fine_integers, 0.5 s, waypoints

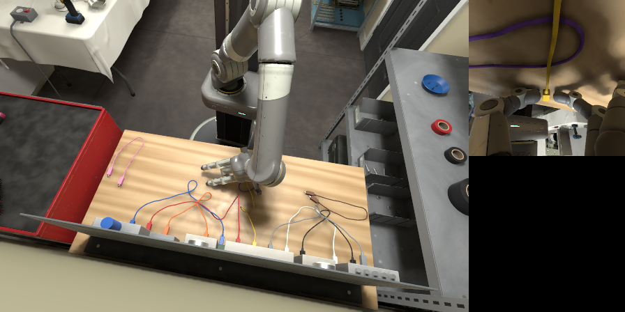R 386 139 857, -36 -37 -86, 65 -76 6, 20, tips 0 -23 158, 30 126 156, 0 21 160, -30 125 156. Base. Camera 760 216 1666, -45 -11 -89, -30 95 3
38585,13919,85743,26583,9522,-6978,2045,0,-2270,15773,3034,12596,15583,0,2105,15965,-3034,12518,15642,0,0,0

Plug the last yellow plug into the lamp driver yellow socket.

38598,13904,85616,26614,9621,-7098,1234,0,-1864,15774,3034,12394,15683,0,1705,15965,-3034,12587,15572,17,0,1
